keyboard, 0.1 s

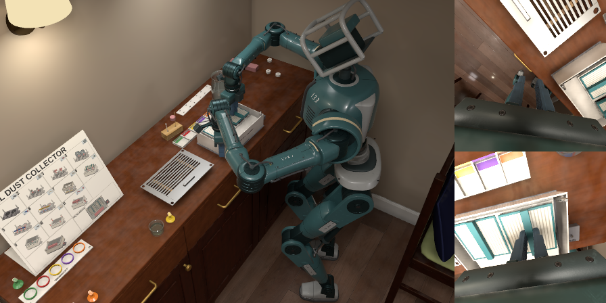R -18 1274 1560, 1 100 0, 61 0 79, 13. L -63 1227 1270, 0 100 0, 0 0 100, 22. Base. Camera 1359, -2 70 72, 100 4 0

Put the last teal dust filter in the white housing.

R> f3 x13
